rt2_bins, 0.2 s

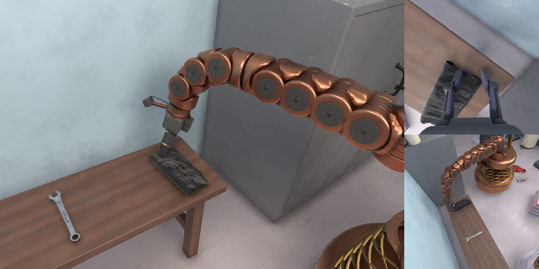R 468 -656 343, 22 -8 -97, -70 -71 -10, 41. Camera 779 65 1023, -40 -67 -62, -89 45 9

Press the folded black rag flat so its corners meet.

0 128 128 128 128 128 128 148
